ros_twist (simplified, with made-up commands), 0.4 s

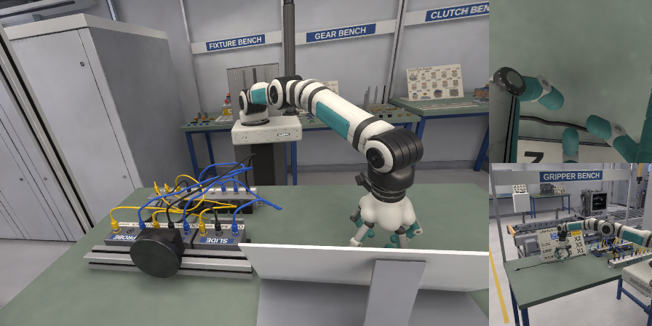R 717 330 50, -13 11 -99, 69 73 0, 33, tips 0 -25 133, 113 -37 129, 14 20 132, -14 20 132, -113 -36 129. Base. Camera 1152 87 473, -90 -14 -41, -10 99 -11

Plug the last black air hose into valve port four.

twist: {linear: {x: 0.000, y: -0.004, z: -0.001}, angular: {x: 0.00, y: 0.00, z: 0.00}}
gripper: {position: 0.034}
thumb: {thumb_x: 0.000, thumb_y: 0.000, thumb_z: 0.000}
index: {index_x: 0.000, index_y: 0.000, index_z: 0.000}
middle: {middle_x: 0.000, middle_y: 0.000, middle_z: 0.000}
ring: {ring_x: 0.000, ring_y: 0.000, ring_z: 0.000}
little: {little_x: 0.000, little_y: 0.000, little_z: 0.000}
cmd_vel: {linear: {x: 0.000, y: 0.000}, angular: {z: 0.000}}
